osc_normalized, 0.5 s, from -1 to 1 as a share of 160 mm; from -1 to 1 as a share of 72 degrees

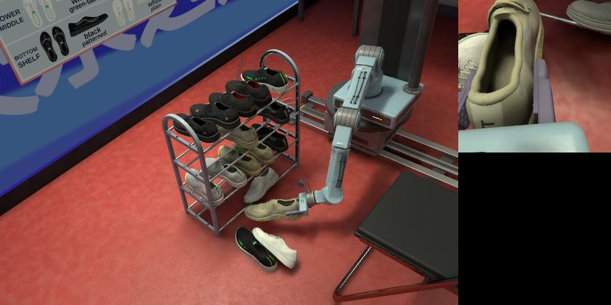R 732 14 135, 56 -78 -28, -81 -58 1, 57. Base. Camera 1738 748 1593, -51 -54 -67, -66 75 -10

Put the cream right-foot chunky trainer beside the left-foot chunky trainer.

[0.014, 0.377, 0.267, 0.012, 0.000, 0.232, -0.35, 0.000, 0.000, 0.000]
